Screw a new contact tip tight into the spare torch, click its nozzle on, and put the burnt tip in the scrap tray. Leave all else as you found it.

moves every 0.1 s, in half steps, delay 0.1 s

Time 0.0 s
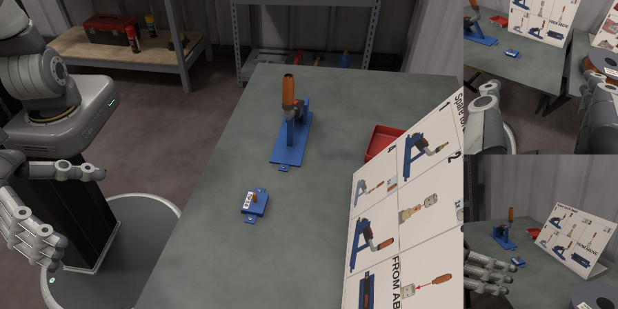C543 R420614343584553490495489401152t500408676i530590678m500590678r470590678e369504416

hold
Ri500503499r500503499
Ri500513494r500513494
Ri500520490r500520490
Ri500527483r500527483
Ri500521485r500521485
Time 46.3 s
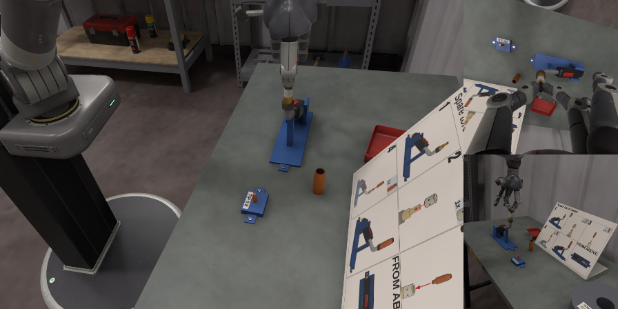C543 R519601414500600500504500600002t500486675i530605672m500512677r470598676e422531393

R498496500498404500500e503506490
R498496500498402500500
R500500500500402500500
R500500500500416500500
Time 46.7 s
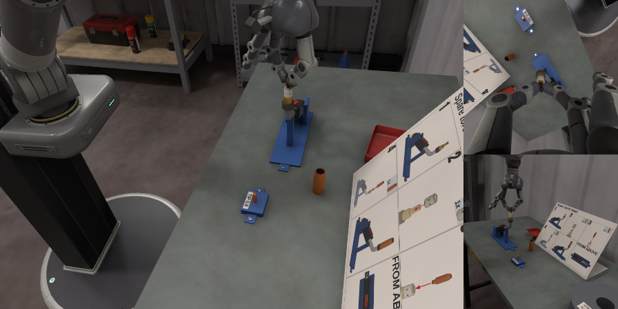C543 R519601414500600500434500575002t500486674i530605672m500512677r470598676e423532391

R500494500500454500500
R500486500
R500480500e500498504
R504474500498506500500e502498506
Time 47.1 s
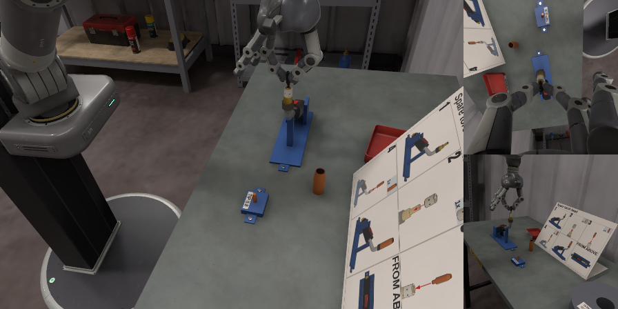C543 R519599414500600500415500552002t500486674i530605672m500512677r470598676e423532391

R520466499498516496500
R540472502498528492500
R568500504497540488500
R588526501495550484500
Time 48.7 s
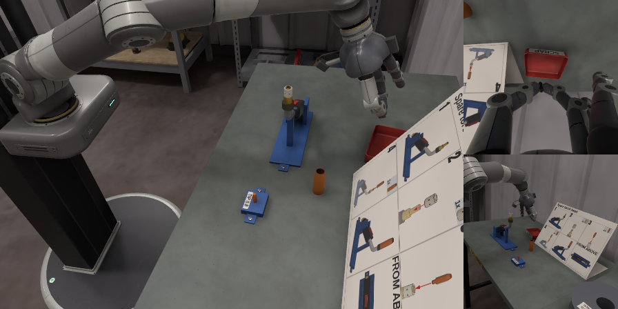C543 R573628415539590482545498590002t500486674i530605672m500512677r470598676e450557402

R528546502507522484500
R514532499505512490500
R506516500502504494500
hold
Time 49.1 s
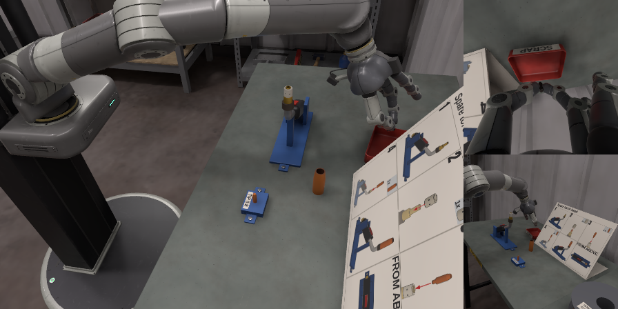C543 R579637415545587480557489582002t500486674i530605672m500512677r470598676e454564404

hold
hold
R500520500
R500542500
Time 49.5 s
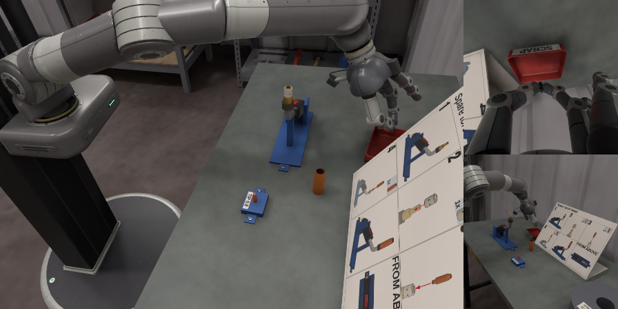C543 R579637415546587480557489582002t500486674i530605672m500512677r470598676e453564403

R500558500
R500556500e507528490
R498544500
R500532500
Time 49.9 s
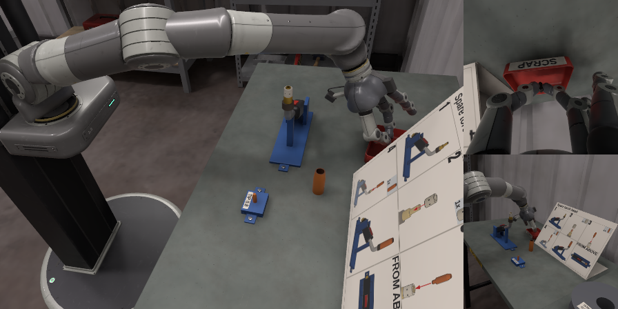C543 R579650415545587480557489582002t500486674i530605672m500512677r470598676e455570402

R500516500
hold
R498498500
hold
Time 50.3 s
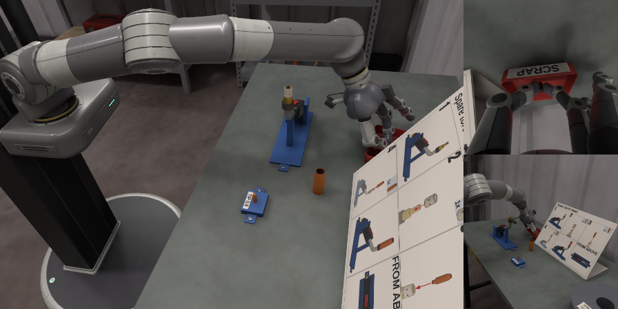C543 R579652415546587480557489582002t500486674i530605672m500512677r470598676e455571402

Rt500525487m500460475
Rt500509497m500485494
R500498500t500499500m500501500
Rt500498500m500501500
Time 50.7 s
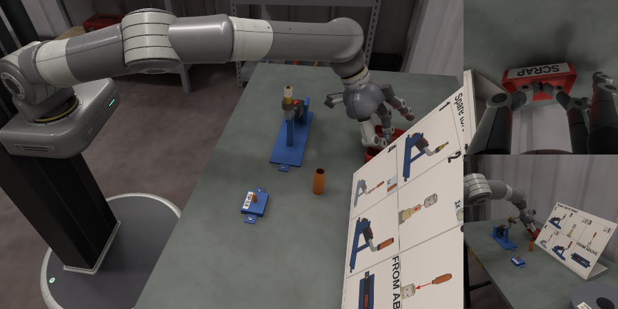C543 R579652415546587480557489582004t500486675i530605672m500513678r470598676e455571401

Rt500497499m500502499
Rt500496499m500503499
Rt500492500i500509493m500507499r500513492
Rt500493501i500514490m500506500r500515491
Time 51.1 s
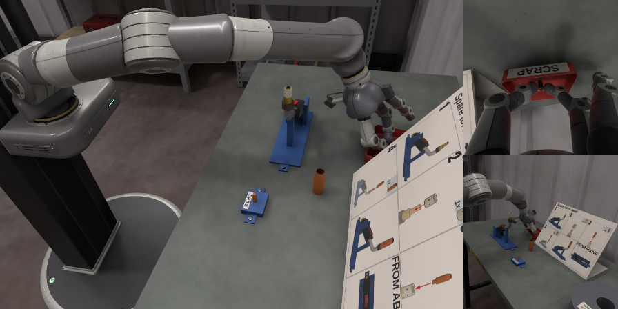C543 R579652415546587480557489582011t500482674i530605672m500516677r470598675e455570401

Rt500496501i500515489m500504501r500516490
Ri500511491r500514490
Ri500506494r500510492
Ri500504496
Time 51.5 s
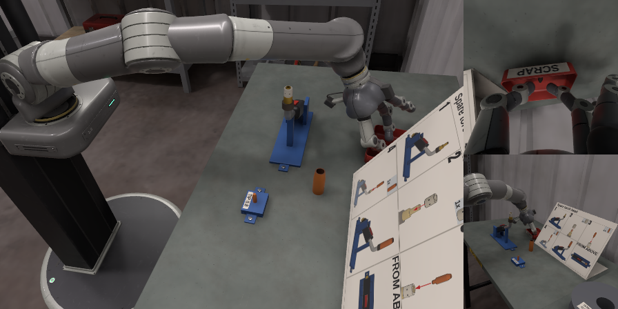C543 R579652415546587480557489582022t500477675i530620661m500522678r470620661e455570401

R500498500t500500501r500505496
R500482500i500505496r500505496
R500458500
R498434498498492504500i500505496
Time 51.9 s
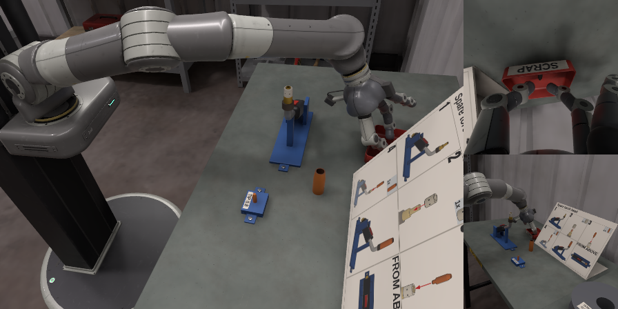C543 R579649415546587480557489582022t500476676i530622660m500522678r470624658e455570402

R498416494493484510500i500502498
R495402486493478514500r500502498e495474514
R489392477491474515500i500501499e493472514
R478394459491472515500i500503497e492470506
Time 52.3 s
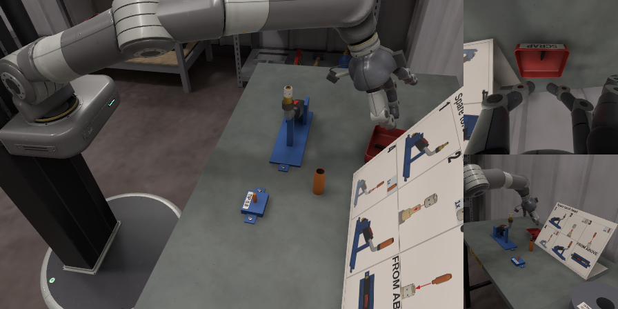C543 R578630413542589482545497589022t500477676i530623659m500522678r470623659e453563404

R471402448491468517500i500503497
R460422431491466517500
R451442419491464519500
R437464410491462519500
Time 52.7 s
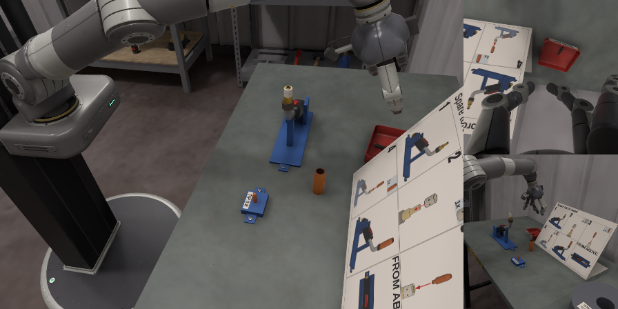C543 R571610401535593485521508597022t500477676i530622659m500522678r470623659e449556403

R427486411493460520500
R417506419493456522500e450480437
R412522429495454522500e446484435
R409536442495456520500e442484436
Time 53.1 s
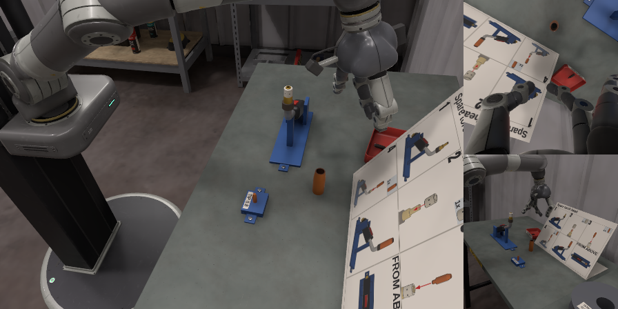C543 R554608383525596489486514598022t500477676i530622659m500522678r470623659e440550391

R403544454497456520500
R400552468499456520500
R401558478499458518500
R403562488501460516500e439494454
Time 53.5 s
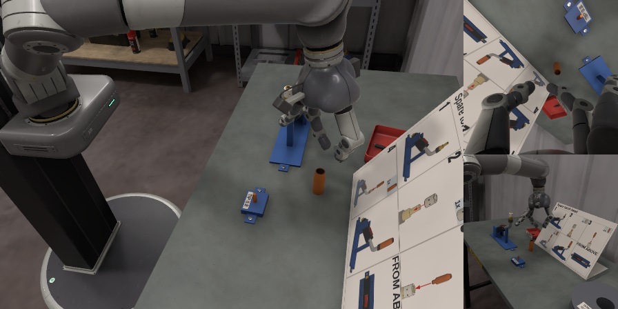C543 R530620374514599494449512585022t500477676i530622659m500522678r470623659e422545376

R402562496501462516500e443498456
R404566502501466514500
R407568508503468512500
R415568513503470512500
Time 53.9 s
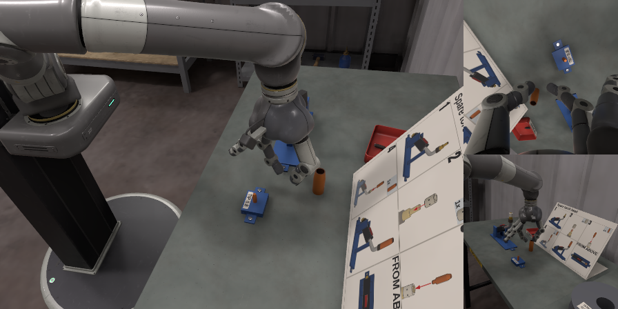C543 R511632374506600497429507570022t500477676i530622659m500522678r470623659e412544369

R427566514503474510500e467514474
R451556511504482508500
R472544504504490506500
R488536503502494502500
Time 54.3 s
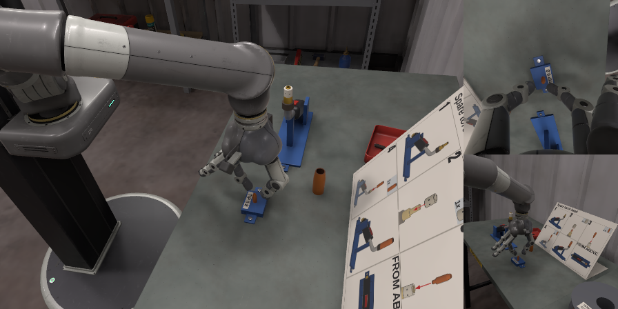C543 R497646377501600499418501557022t500477676i530622659m500522678r470623659e404546364

R496528500
R500514500
hold
hold
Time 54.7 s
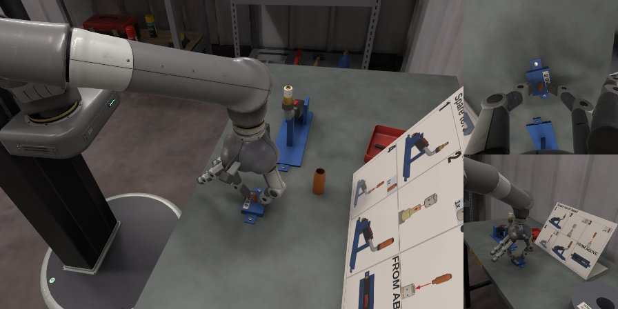C543 R496651377500600500417500555022t500477676i530622659m500522678r470623659e404548362

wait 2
R500502500t500506500i500503498m500495500r500502498
R500504500
R500504500t500506500m500495500
Rt500506500m500495500
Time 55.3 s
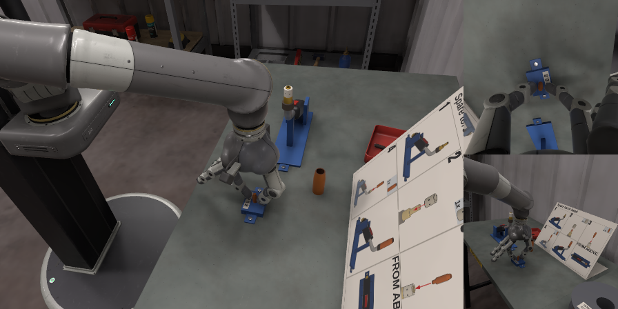C543 R496651377500600500417500555013t500481676i530624658m500518678r470622659e405548362

R500502500t500506500m500495500
Rt500506500m500495500
Rt500507497i500499501m500490496r500502498
R498500500t500520490i500494505m500469483r500499500
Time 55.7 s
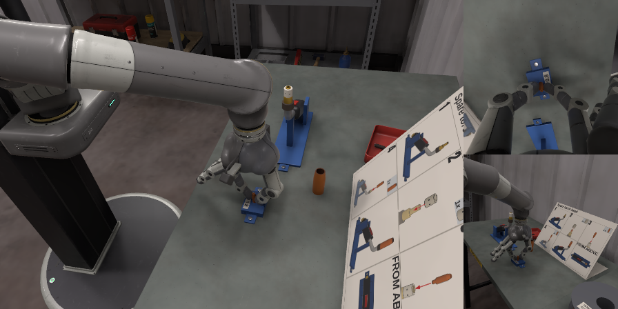C543 R497651377500600500417500555006t500485677i530624657m500515679r470622660e405549362

R498494500t500531481i500493506m500453467r500496503
R500488500t500534478i500492506m500449462r500493505
R500484500t500534479i500492506m500448463r500494504
R500478500i500492506r500497502
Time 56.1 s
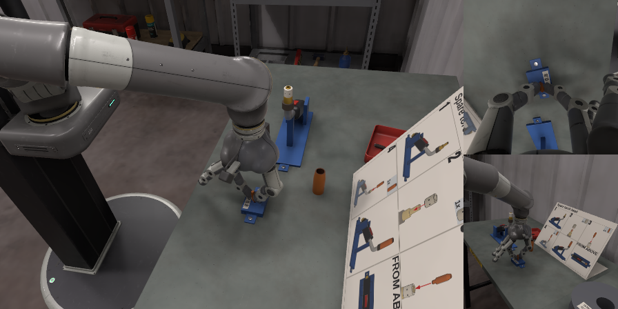C543 R496650377500600500417500555002t500488675i530617663m500514678r470611668e404548362

R502462502500502502500i500492505r500499500
R504444504502504502500i500492505m500448462e495482512
R507426512502504502500i500492505e497476516
R511414519502504502500i500492505e502468526
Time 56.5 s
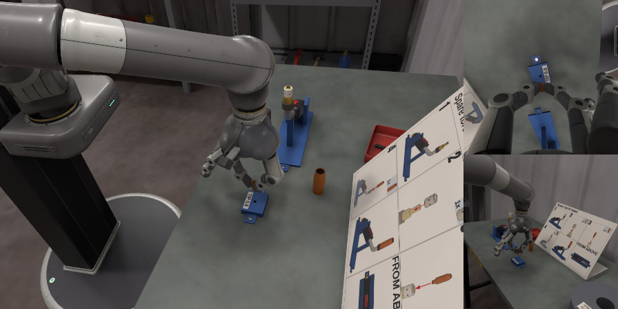C543 R497640378499600501418499557002t500488675i530607670m500514678r470603673e403544364

R518412529502504502500i500492504r500505497e512468533
R522414535502506504500i500493503e520472535
R526416542502506504500i500494503
R529422548504506504500
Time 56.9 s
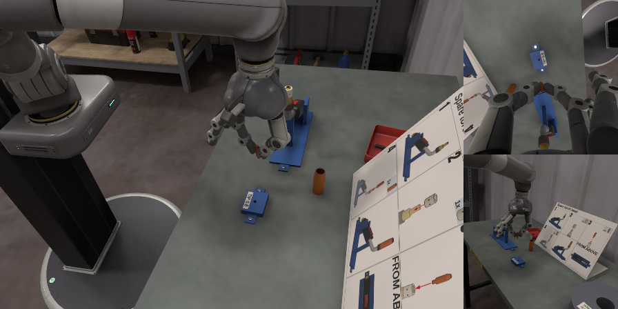C543 R502618386497600502420497560002t500488675i530597675m500514678r470607671e406536373

R533428554504506504500
R537432558502506504500
R538436564502506504500
R540442567502506504500e550500543
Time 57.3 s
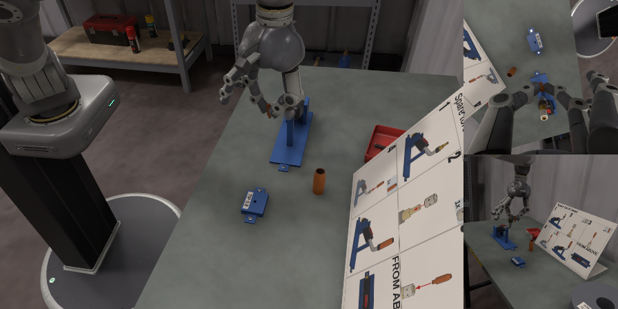C543 R509604397495600505423493564002t500488675i530595676m500514678r470607671e413533381

R540454567502504502500e550506541
R538466562502504502500e546506541
R529484550e536508530
R520502533500502500500
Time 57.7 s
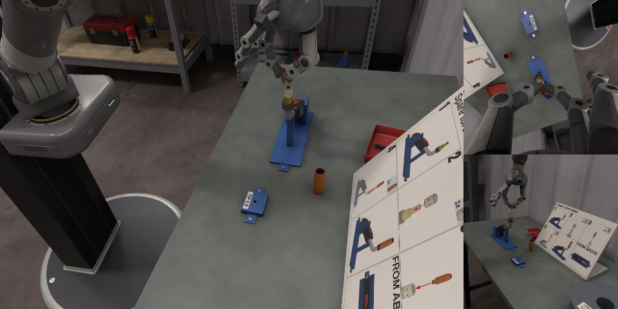C543 R517594411493600506426490566002t500488675i530595676m500514678r470607671e424533390

R509514515
R504516504
R500510500
hold
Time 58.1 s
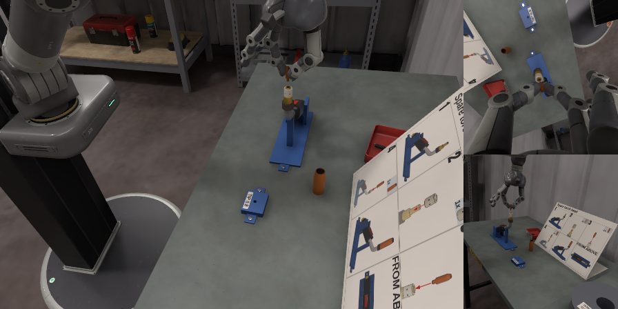C543 R519597414493600506426490567002t500488675i530595676m500514678r470607671e427535392

hold
hold
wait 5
R502508498502500502500
R502516496
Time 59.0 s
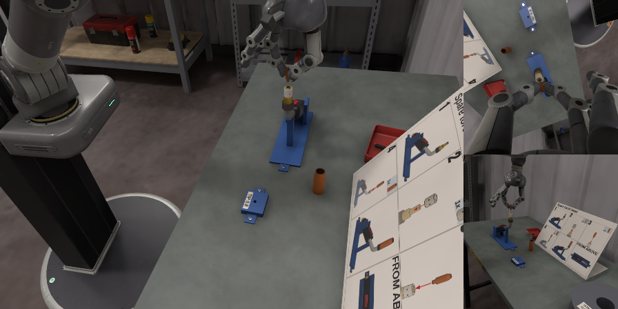C543 R519597414493600507426490567002t500488675i530595676m500514678r470607671e427535392

R502514498502500502500
R500508500
R500506500
R500508498
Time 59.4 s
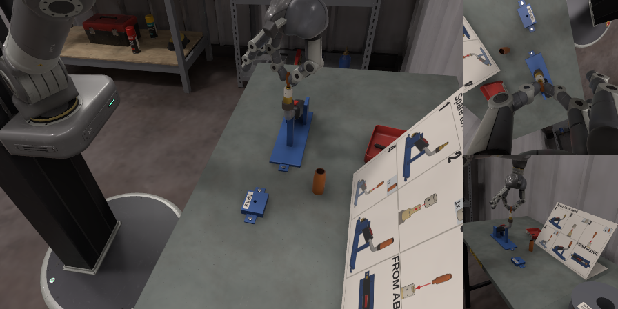C543 R519600414491599508426488566002t500488675i530595676m500514678r470607671e428537391

R500506500
R500506500
R500504500
R500504500t500532480m500448461
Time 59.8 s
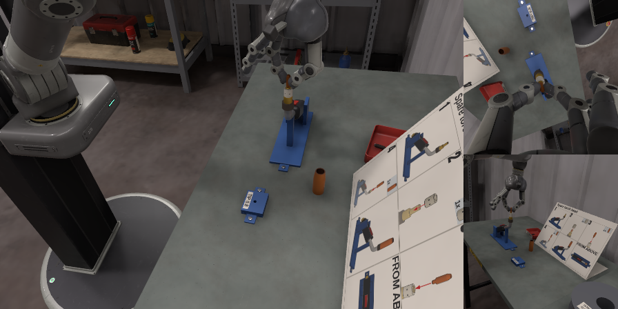C543 R519601414491599508426488567002t500488675i530595676m500514677r470607671e428537391

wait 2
R500504500500516500500
R498504498500536500500
R498504498500554500500e487498487
R498504498500572500500
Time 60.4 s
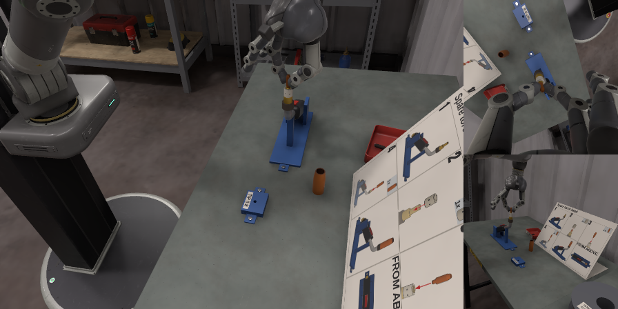C543 R519601414493599509436489576002t500488675i530595676m500514677r470607671e427536390

R496504498500584500500e473468510
R496504500500590500500e466444540
R496506500500596500500e464436562
R496506502500598500500e467438576
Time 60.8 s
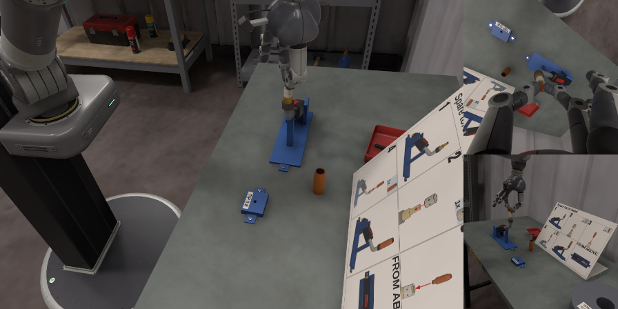C543 R519601414500599511500489599002t500488675i530595677m500514677r470607671e420526397

R496504502498596500500e474452567
R498504502496594502500
R498504504496592504500
R500504504496592506500
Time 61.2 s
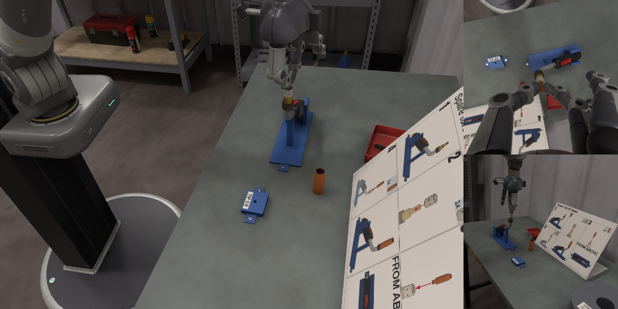C543 R518601414506600508560490579002t500488674i530595677m500513677r470607671e417520407

R502504504496594506500
R502504504498596506500
R502504502498598508500
R504504502500600508500
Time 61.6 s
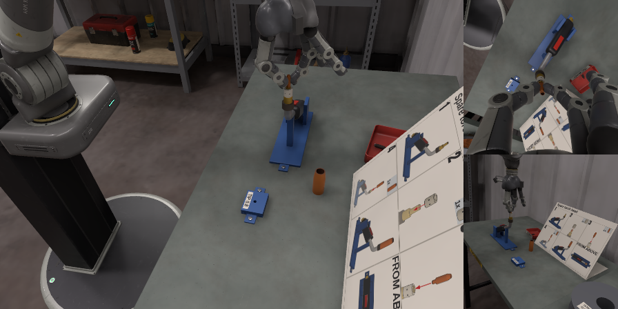C543 R518601414505600501598495519002t500488675i530595677m500513677r470607671e417518414

R504504500502602508500
R502502500502602504500
R502502500500600502500
R502502500500600500500e503500510
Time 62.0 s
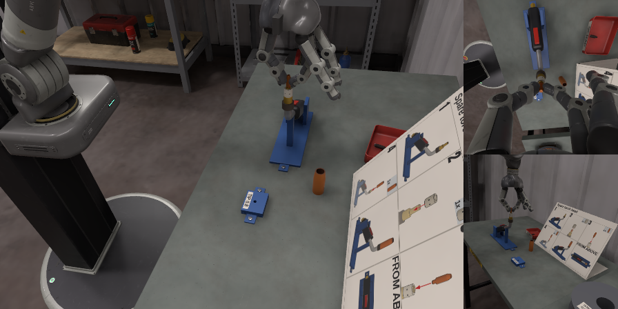C543 R519601414500600500583500445002t500487675i530595677m500512677r470607671e421519418

R502502500500600500500
R502502500500598500500
R502502500500598500500
R500500498500598500500
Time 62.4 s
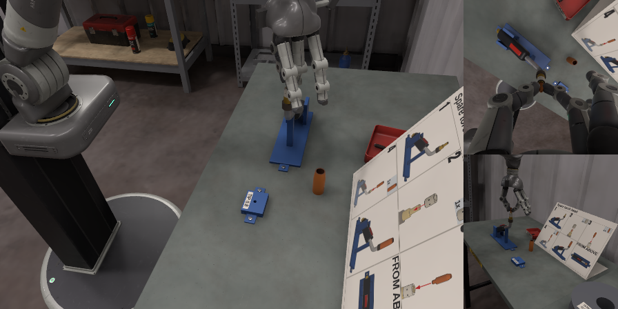C543 R519601415500600499522500402002t500487675i530595677m500512677r470607671e421518421

R500500498502598500500
R500500498500598500500
R500500498500598500500
R500500498500570500500
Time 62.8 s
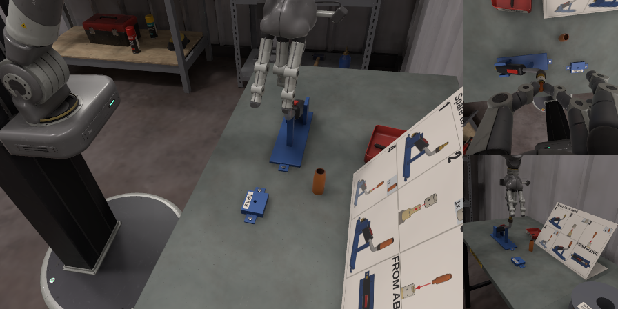C543 R519601415500600500440499420002t500487675i530595677m500512677r470607671e422518426

R500500498500530500500
hold
hold
R500500498500502498500t500525487m500461477
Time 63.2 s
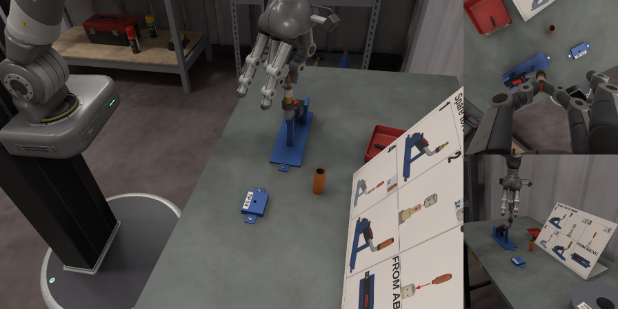C543 R519601415499600500423499436002t500487675i530595677m500512677r470607671e422518427

R500500498500504498500t500507497m500487495
R500500498500492500500t500499500m500501500
R500500500500474500500t500498500m500502500e499500488
R500502500500442500500t500498500m500503500
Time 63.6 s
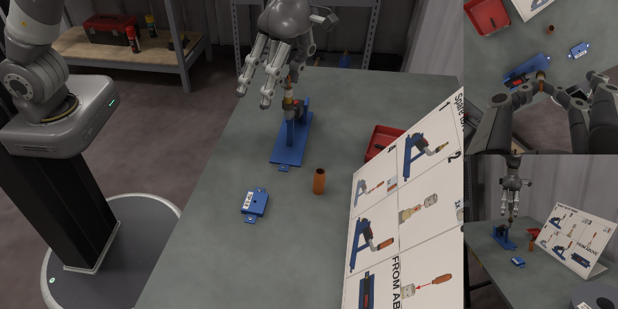C543 R519601414500600500423500436005t500485675i530595677m500513677r470607671e422518427

R500502498502414500500t500497500m500503500
R500500500502404500500t500497499
R500500500500402500500m500501500
R498500502500402500500t500498500i500510495m500501500r500506496
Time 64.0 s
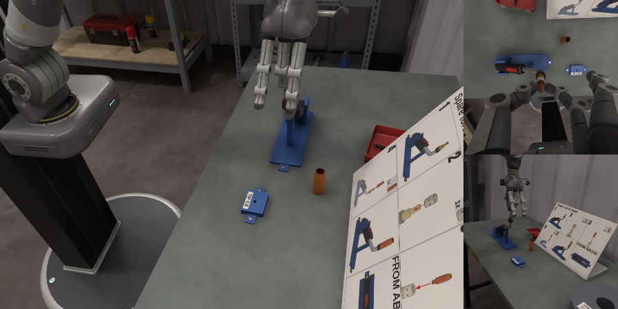C543 R519602414500600500471500404012t500482675i530595677m500517677r470607671e422518423

R500500500500404500500t500498500i500517491m500501500r500511492
R500498500500404500500t500498501i500520488m500502501
R500498500500404500500t500498501i500515490r500509492
R500500502500402500500i500512491e499504478
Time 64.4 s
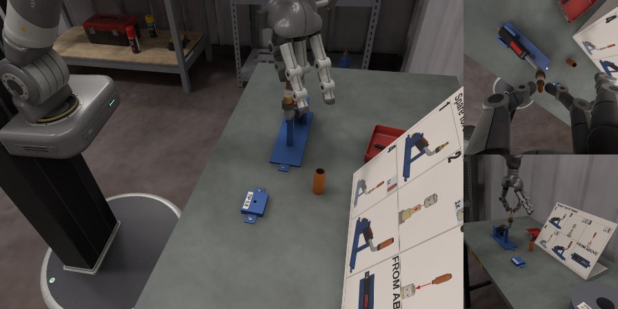C543 R519601414500600500545500411015t500480675i530610668m500518678r470616665e421518421

R500500500500402500500i500509492m500501500r500505496
R498500498500404500500t500499500r500507493
R498500500500404500500i500503497
R500500500500402502500i500505496r500505496
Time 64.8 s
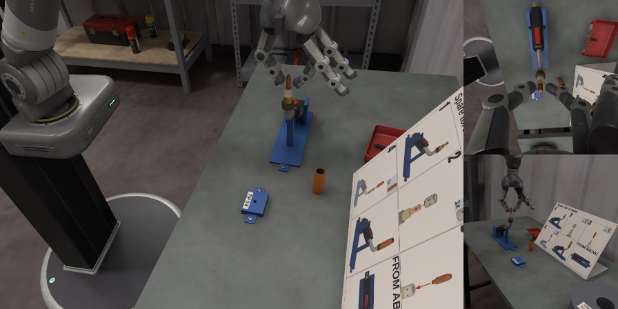C543 R519601414500600500594500467018t500479676i530620661m500520678r470619662e421519416

R500500500500402502500r500505496
R500500500500404500500
R500500500500404500500
R500500498500404500500r500502498e501508478
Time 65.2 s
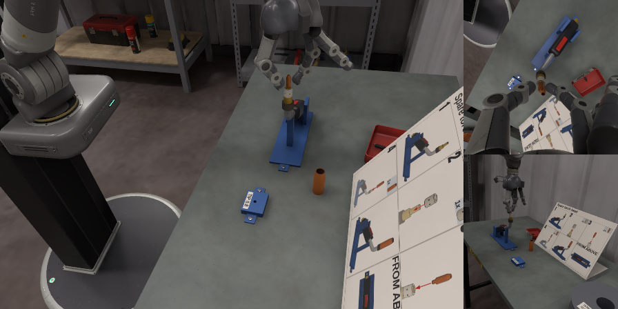C543 R519601415500600500591500541018t500478676i530624657m500520678r470623659e421520413

R500500500500402500500r500501499
R500500498500404500500
R500500500500404502500
R500500502500402502500
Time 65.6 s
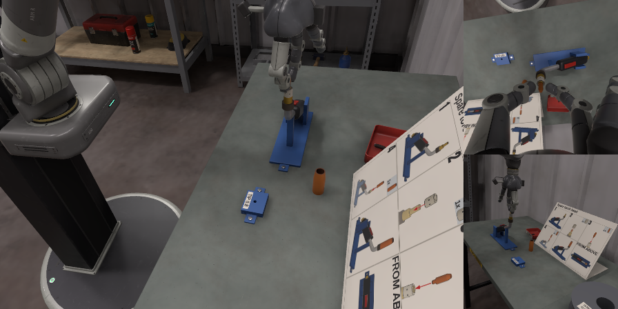C543 R519601414500600500530500595018t500478676i530625657m500520678r470625657e421522408

R500500500500402500500
R500500500500404500500
R500500500500404500500e501510478
R500500500500406500500
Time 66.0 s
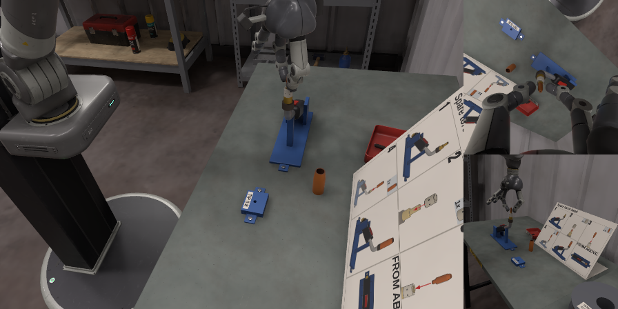C543 R519601414500600500455500590018t500478676i530625657m500520678r470625657e421523404

R500500498500438500500
R500500500500478500500
hold
hold
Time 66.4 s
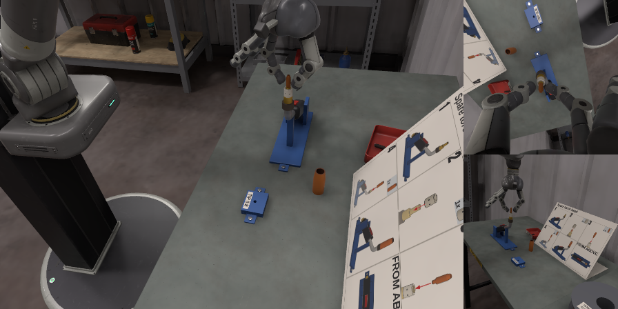C543 R519601414500600500425500567018t500478676i530625657m500520678r470625657e421524403

R500498500500504500500t500502500m500498500
R502498500500508500500t500505500m500495500
R500498500500510500500
R500500500500510500500t500505500m500495500
